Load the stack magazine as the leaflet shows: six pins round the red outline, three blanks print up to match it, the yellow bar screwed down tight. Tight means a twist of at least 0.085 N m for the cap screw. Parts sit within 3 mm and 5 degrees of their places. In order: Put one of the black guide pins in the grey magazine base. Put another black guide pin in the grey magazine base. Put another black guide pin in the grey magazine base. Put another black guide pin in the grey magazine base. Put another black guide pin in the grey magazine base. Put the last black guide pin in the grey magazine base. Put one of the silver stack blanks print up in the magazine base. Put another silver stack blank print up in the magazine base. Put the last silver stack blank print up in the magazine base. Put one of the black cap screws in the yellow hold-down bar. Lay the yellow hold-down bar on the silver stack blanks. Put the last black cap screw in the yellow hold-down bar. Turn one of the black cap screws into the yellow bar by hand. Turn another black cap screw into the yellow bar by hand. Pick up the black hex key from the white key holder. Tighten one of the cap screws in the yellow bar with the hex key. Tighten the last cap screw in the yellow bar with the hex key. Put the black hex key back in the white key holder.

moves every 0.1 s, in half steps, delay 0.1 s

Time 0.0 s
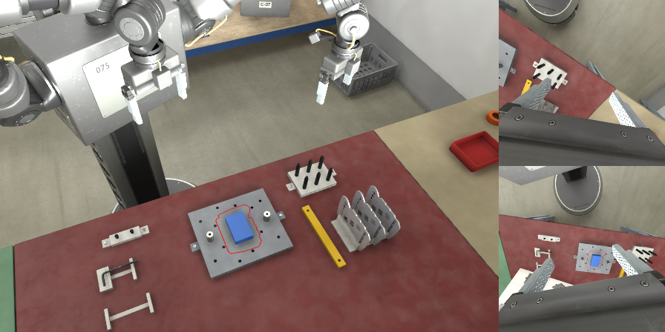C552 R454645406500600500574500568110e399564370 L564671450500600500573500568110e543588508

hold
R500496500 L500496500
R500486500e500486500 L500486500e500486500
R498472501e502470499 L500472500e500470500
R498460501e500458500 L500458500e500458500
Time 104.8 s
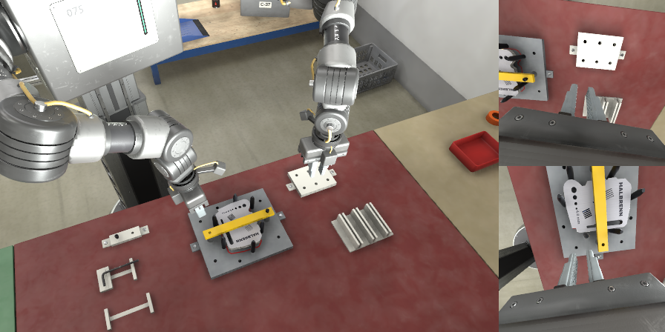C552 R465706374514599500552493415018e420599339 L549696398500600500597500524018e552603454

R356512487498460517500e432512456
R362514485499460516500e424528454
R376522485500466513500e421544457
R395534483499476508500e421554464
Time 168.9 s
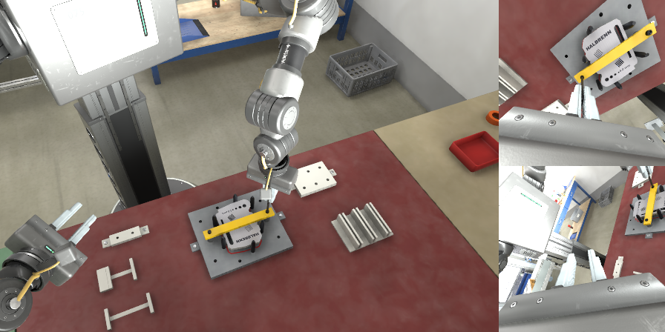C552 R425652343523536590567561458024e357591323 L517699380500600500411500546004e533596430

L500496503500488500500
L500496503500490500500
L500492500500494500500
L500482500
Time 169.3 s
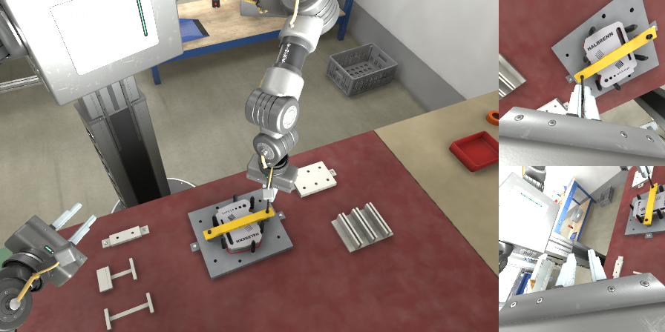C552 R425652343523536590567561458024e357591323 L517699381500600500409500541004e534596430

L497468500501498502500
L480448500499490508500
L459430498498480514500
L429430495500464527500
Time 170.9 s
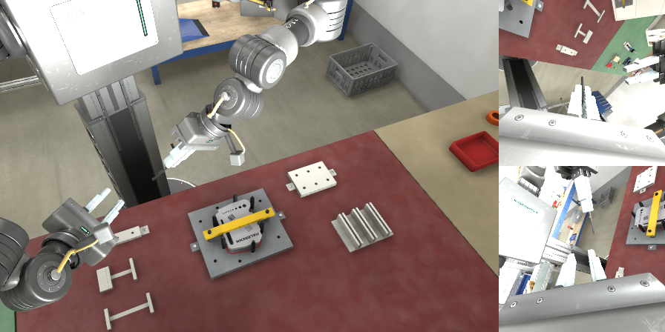C552 R438654354523536590567561459024e362597322 L459656375430570487447436445004e542605438

R554510552 L496498501502498503500
R535510544
R522510536
R515512536
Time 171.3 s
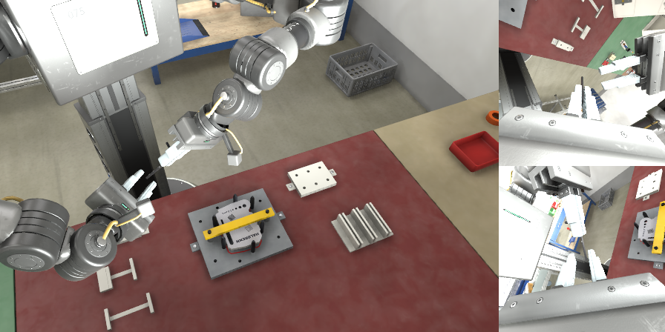C552 R450656366523536590567561459024e370603321 L457655375427567486451435442004e542607438

R512514536 L500498500
R510512530
R507508522500500500476
R501504512
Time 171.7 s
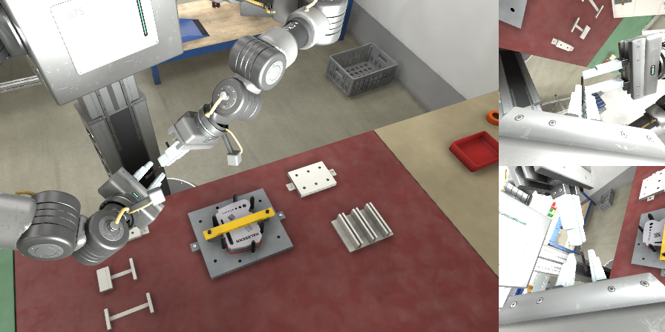C552 R453659373523536590567561458024e372607321 L457655375427567486451435442004e542607438

hold
hold
hold
hold
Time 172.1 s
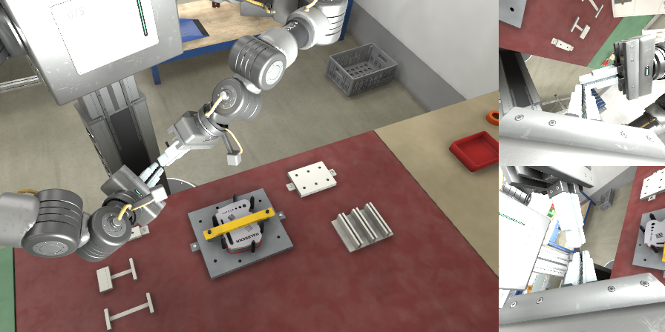C552 R453659374523536590567561458005e372607321 L457655375427567486451435442004e542607438

hold
hold
L500502500500500500520
hold
hold
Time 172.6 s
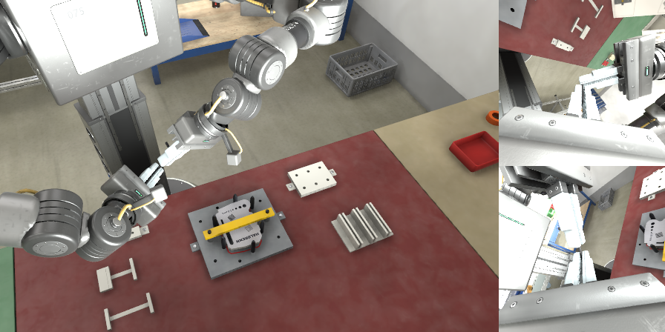C552 R453659375523536590567561458004e372607321 L457655375428568486451435442011e542607438

hold
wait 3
L500498500
L506494501
L515486504
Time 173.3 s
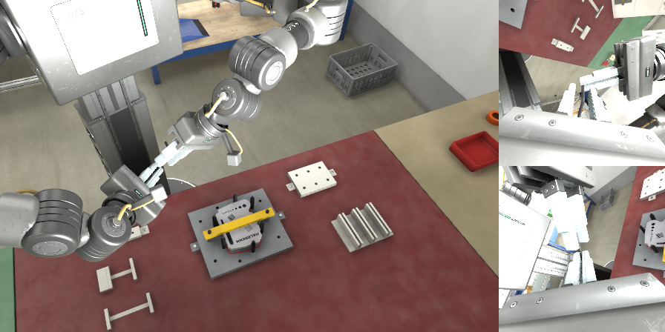C552 R453659375523536590567561458004e372607321 L457655375428568486451435442024e543606439

R500504500499504506500 L532472509500500500540
R498510497496508515500 L551456515500500500540
R495518494492516526500 L570452530500500500540
R493528488489524538500 L586458548500500500540
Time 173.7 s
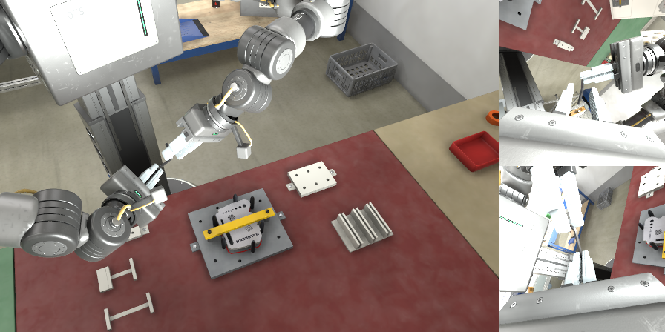C552 R453661374524539589561565455004e371607321 L465648377428568486451435442044e547601446

R491534484487532547500 L590466560500502500537
R490536483487536550500 L589470563
R490536483487538550500 L579476556e532478576
R488536481487540547500 L562482543e520476560
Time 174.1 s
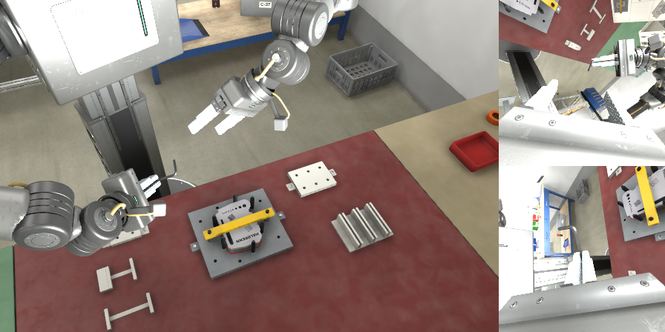C552 R451668370528556578523575438004e368605321 L484641390428567486451435442088e555597463

R487536480488542544500 L544486532
R487536480488544541500 L528490521500500500500
R488536481488546541500e500488500 L516496511
R488536481489548538500
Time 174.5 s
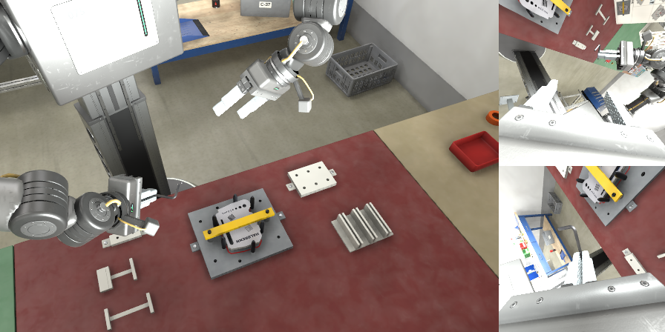C552 R449675367530570565484571432004e367604321 L493638396427567486451435442088e557594470

R490534480489550536500 L501500502
R488534481489552533500
R487534480490554530500
R487534480489556528500
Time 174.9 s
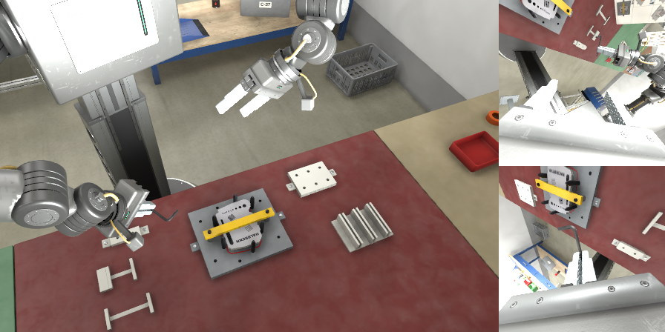C552 R447682363531582548442556441004e367603321 L493638396427567486451435442088e557594470

R487534480489556526500
R488534481490558523500e513500500
R490532480489560518500e516498501
R489530478488560517500
